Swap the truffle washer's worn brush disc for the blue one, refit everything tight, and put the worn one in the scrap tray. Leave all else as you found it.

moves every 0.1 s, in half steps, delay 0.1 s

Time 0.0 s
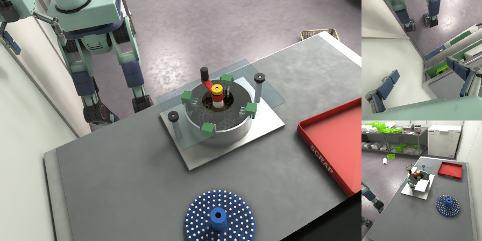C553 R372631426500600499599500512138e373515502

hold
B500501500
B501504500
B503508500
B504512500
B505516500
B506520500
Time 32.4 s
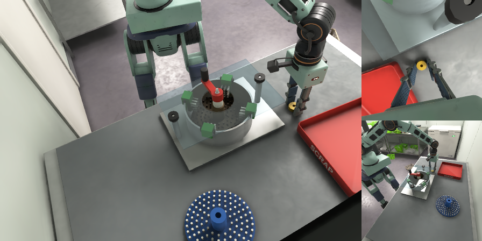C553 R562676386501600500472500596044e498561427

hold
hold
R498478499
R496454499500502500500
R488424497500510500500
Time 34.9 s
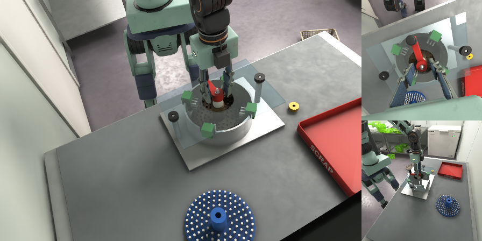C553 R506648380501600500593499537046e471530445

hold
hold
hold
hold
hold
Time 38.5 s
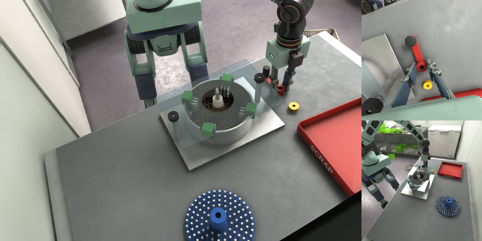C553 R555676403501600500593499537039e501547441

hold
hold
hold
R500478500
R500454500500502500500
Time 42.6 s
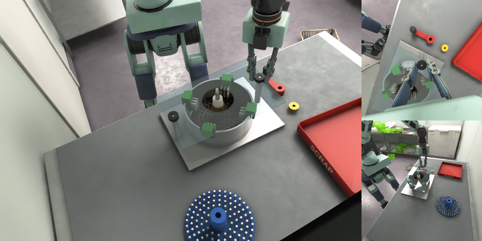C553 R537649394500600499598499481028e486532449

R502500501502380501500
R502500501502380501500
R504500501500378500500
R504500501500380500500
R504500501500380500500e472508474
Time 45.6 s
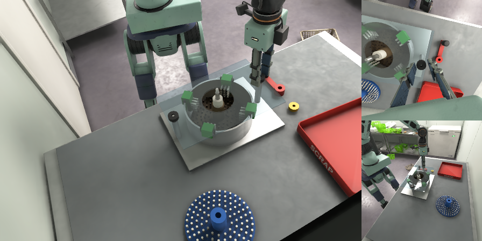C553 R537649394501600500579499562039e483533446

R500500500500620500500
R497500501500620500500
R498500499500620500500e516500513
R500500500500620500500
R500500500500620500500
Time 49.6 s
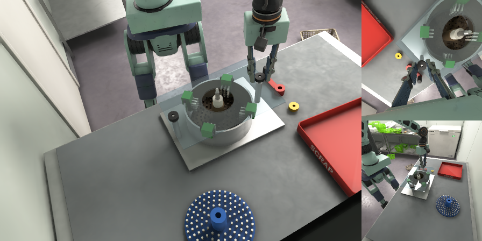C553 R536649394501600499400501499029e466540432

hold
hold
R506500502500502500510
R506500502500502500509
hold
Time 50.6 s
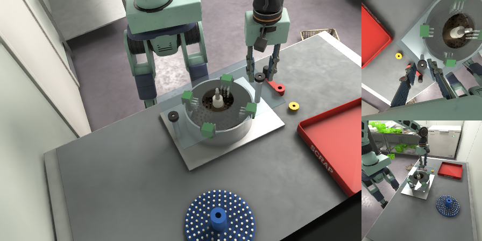C553 R537649394501600500403501523038e469538434

R498500499500620500500
R498500499500620500500
R497500501500622500500
R498500499500620500500
R498500499500620500500
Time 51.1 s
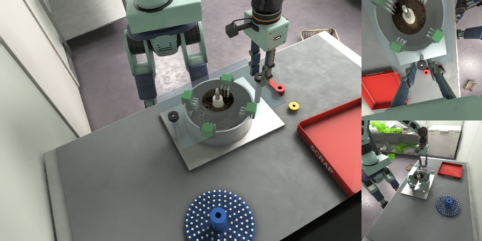C553 R536649394501600500479501598038e476535441

R500500500500618500500
R499500502500620500500
R500500500500620500500
R500500500500620500500
R500500500500618500500
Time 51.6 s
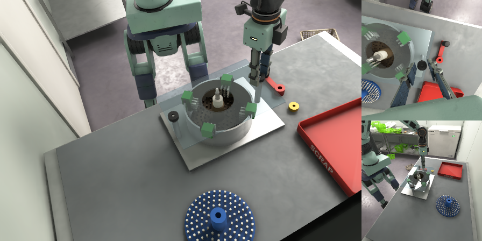C553 R536649394501600500579500562038e482533447

R500500500500620500500
R500500500500618500500
R500500500500618500500
R498500499500618500500
R498500499500620500500e516500515
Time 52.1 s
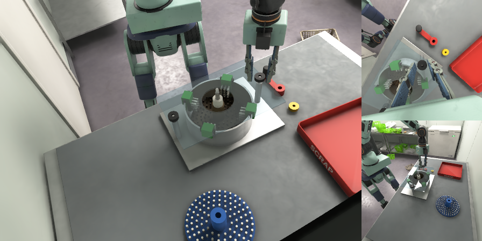C553 R536649394501600500590499456038e489532452

R500500500500620500500
R500500500500622500500
R500500500500620500500
R500500500500610500482
R500500500500570500500
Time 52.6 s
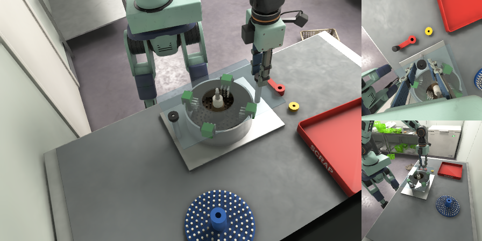C553 R536649394501600500500500400038e494533456

R500500500500526500500
hold
hold
hold
R500500500499490502500
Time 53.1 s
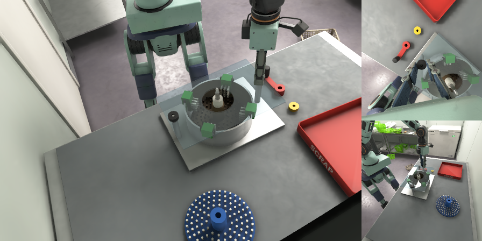C553 R536649394501600500479500402029e494533457

R500500500499450502500
R500500500500406500500
R500500500500384500500
R500500500500380500500
R499500502501380498500
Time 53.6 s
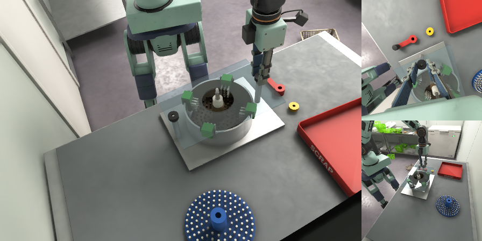C553 R536649394500600500547500412028e490532453

R499500502501380498500
R499500502500382500500
R499500504500382500500
R499500504502380501500
R497500503502378501500
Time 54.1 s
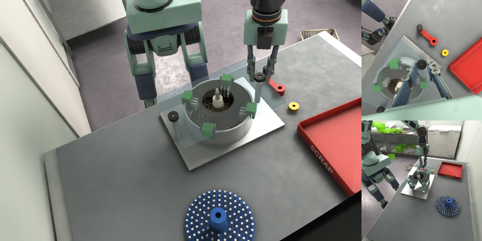C553 R537649393501600499600499504028e484533448

R497500503502380501500
R497500503502380501500
R497500503502380501500
R497500503499380502500
R495500502499380502500
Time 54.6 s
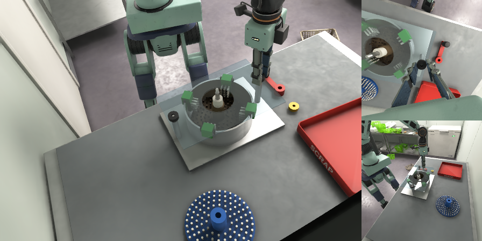C553 R537649394501600500539500592028e478534443

R496500500499380502500
R496500500499380502500
R496500500499380502500e471512471
R496500499500382500500
R496500499500382500500
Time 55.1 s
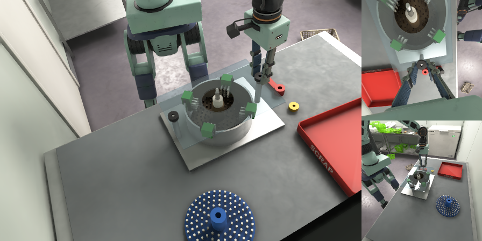C553 R537649394501600500434501575028e471537436

R496500499500380500500
R499500497500388500500
R499500497500430500500
R499500497500476500500
hold
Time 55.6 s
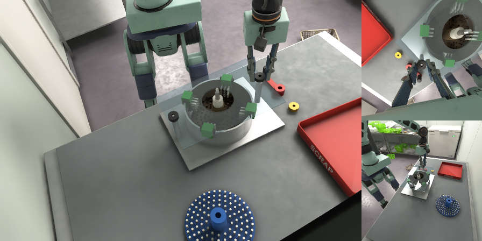C553 R536649394501600500400501498028e466540431

hold
R499500497500502500510
R499500497500502500509
hold
hold
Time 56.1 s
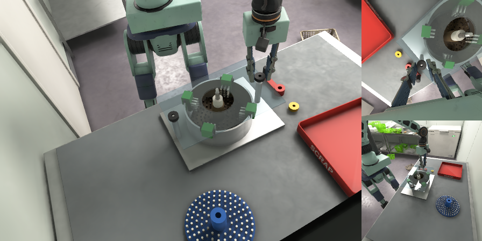C553 R536648394501600500400501498038e466540431

R502500501500508500500
R502500501500550500500
R500500500500594500500
R500500500500616500500
R499500502500620500500
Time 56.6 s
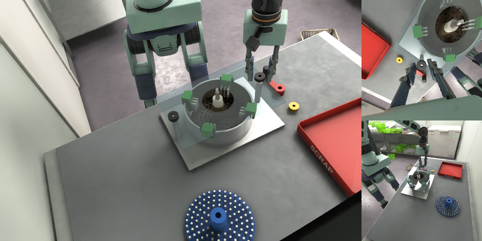C553 R536649394501600500410501543038e470537435

R500500500500622500500
R500500500500620500500
R500500500500618500500
R500500500502620501500
R500500500502620501500
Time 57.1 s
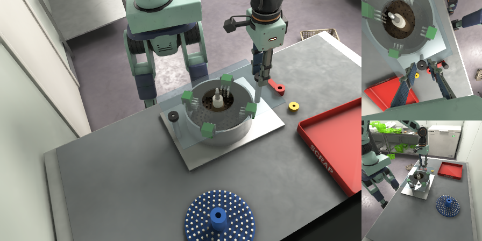C553 R536649394501600500500500600038e477534442

R500500500500622500500
R500500500500620500500
R498498499500618500500
R498500499500618500500
R499500502500620500500
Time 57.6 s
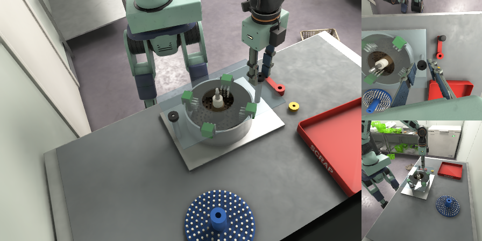C553 R536648394501600500590499543038e483532448

R500500500500620500500
R500500500502620501500
R500500500502620501500
R500500500499618502500
R500500500499618502500
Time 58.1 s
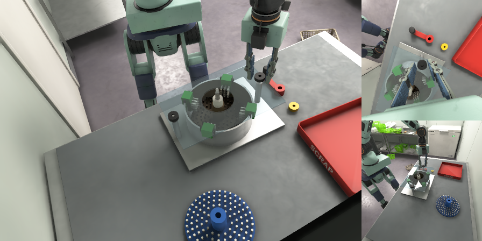C553 R536649394501600500578499437038e490532453

R500500500500620500500
R500500500500622500500e516502515
R500500500500612500482
R500500500500570500500
R500500500500526500500
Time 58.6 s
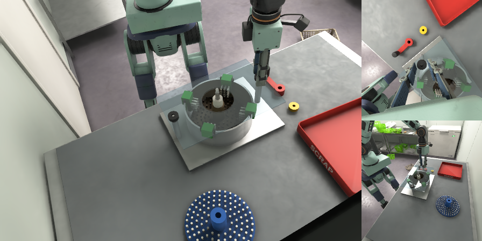C553 R536648394501600500484500401034e494533456

hold
hold
hold
R500500500500490500492
R500500500500450500500
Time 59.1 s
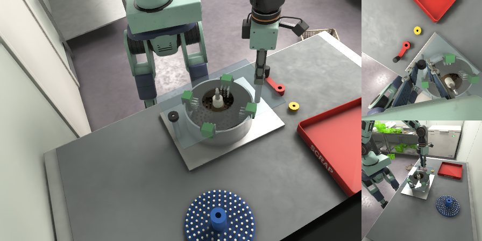C553 R536648394501600500480500402027e494533456

R500500500500406500500
R500500500500384500500
R500500500500382500500
R499500502500380500500
R499500502500380500500
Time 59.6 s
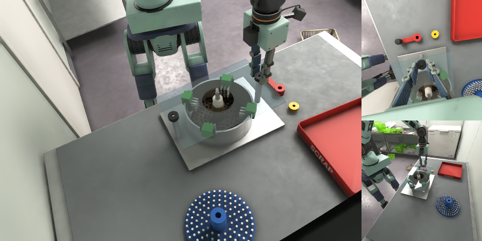C553 R536648394501600500565500424027e489532452

R499500502500378500500
R499500502500380500500
R499500504500380500500
R499502504500382500500
R497502503500380500500
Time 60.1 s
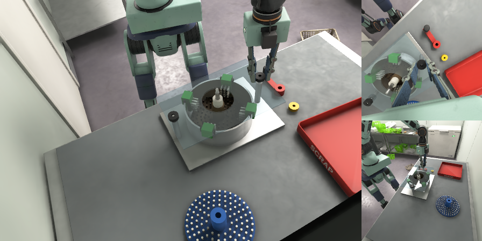C553 R537648394501600499597499525027e483533447

R497502503502378501500
R497502503502380501500
R497502503502380501500
R497502503499380502500
R496500500499382502500
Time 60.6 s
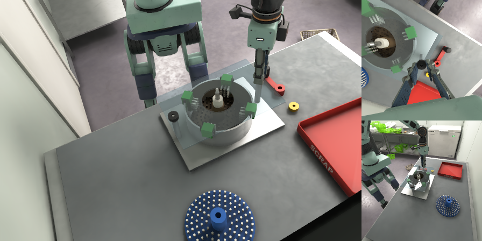C553 R537648394501600500518500598027e477534442

R496500500501380503500
R496500500500382500500
R496500499500382500500
R498500499499380502500
R498500499499382502500e471518469
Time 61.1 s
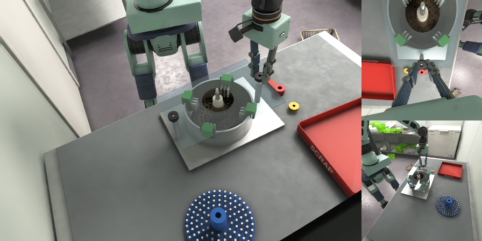C553 R537648394501600500419501559027e470537436

R498500499500382500500
R499498497500380500500
R501496498500388500500
R501498498500432500500
hold
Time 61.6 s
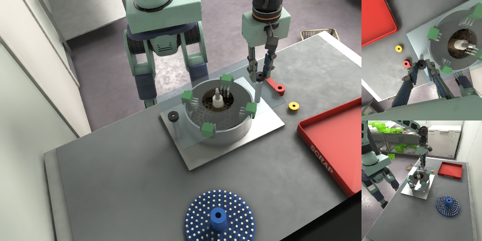C553 R536648394500600500409500459027e463542429

R501500498498496499500
hold
hold
R501478498500502500500
R497456497500506500500
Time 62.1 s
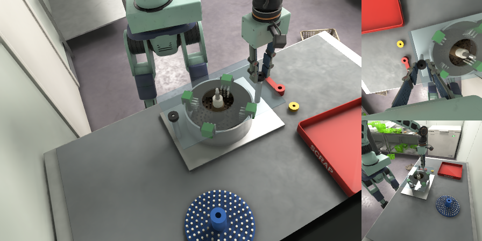C553 R536647394500600500411500455027e463542429

R484448487498522499500
R465452480500540500500
R439464465502568501500
R418476451502592501500
R408482444501604498500
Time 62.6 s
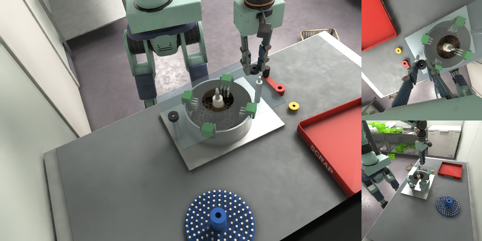C553 R526635388501600500400501494027e457535436

R404486443500610500500
R402494442499610502500
R401502440499612502500
R401512440500612500500
R403520440500612500500
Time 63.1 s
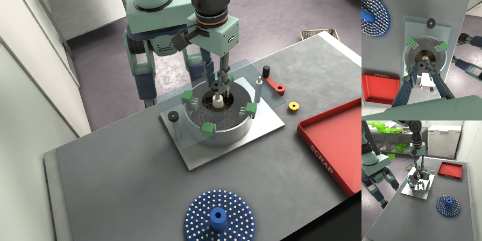C553 R500634372501600500444501583027e452532439

R404524443501610503500
R404522443501608503500
R411524448499600502500
R420528451499590502500
R439544463499572502500
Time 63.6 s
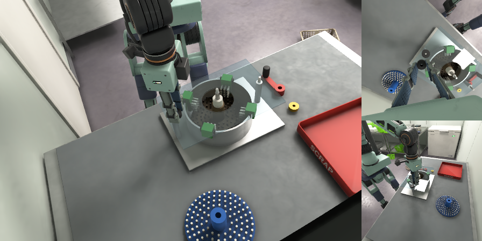C553 R474640356501600500539499592027e450538433

R456564474497552501500
R467590480497538501500
R474606483500530500500
R480602486500526500500e490548460
R482586491498522499500
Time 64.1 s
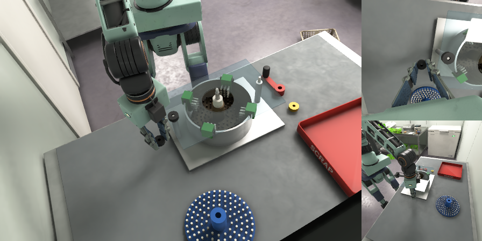C553 R464662350501600501574499567027e448549422

R489558496498512499500
R494538498500506500500
R499524497
R500516500
hold
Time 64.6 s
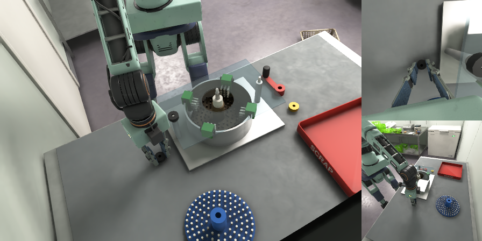C553 R462675348501600500580499560027e448554419

hold
R500500500
hold
hold
hold
R500500500500500500517
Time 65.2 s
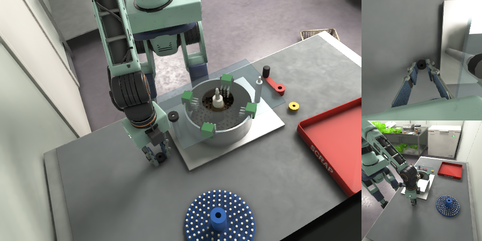C553 R462675348501600500580499560027e448554419

hold
hold
hold
hold
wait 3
R500482500
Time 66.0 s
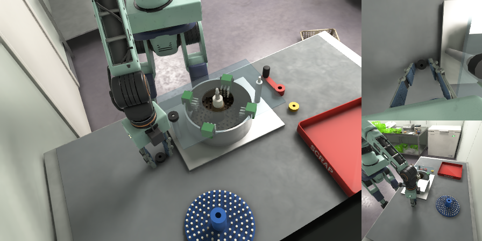C553 R462675348501600500580499560044e448554419

R500460500500502500500
R501434503500514500500
R504420506500528500500
R507412509500540500500
R507416509500548500500
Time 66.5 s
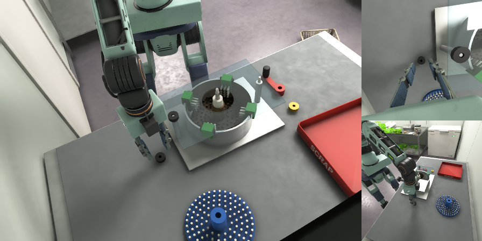C553 R462660349501600499588499548044e450545426

R511428511502562501500
R511444515502572501500
R513464516502580501500
R514476519502590501500
R516484519500600500500
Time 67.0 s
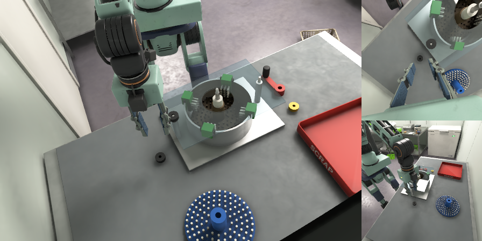C553 R465644353501600500599499485044e457537433

R517486522500606500500
R517486522502608501500
R515486521502608501500
R517486522502610501500
R517486522499612502500
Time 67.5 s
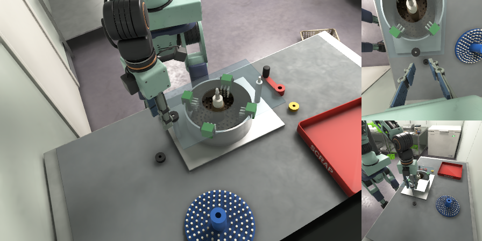C553 R470640359501600500541499409044e465533439

R517486522499610502500
R517488522500606500500
R514496518502592501500
R511508515502576501500
R509530510500554500500
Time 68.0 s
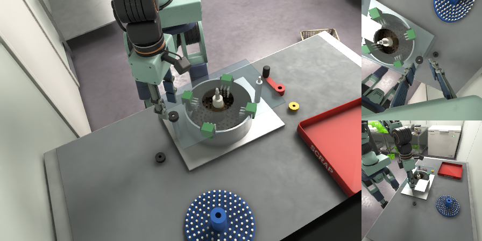C553 R474638364501600500450500413044e472531444

R506548507500532500500
R503548503500514500500
R501536498500504500500
R500522500
R500514500500500500475
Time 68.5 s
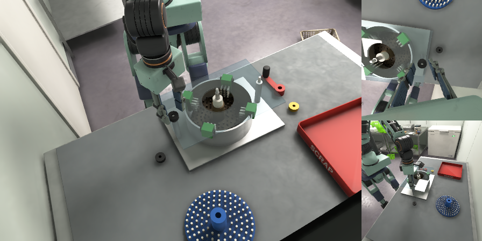C553 R475648365501600500432501426044e475534441

hold
hold
R500500500
hold
hold
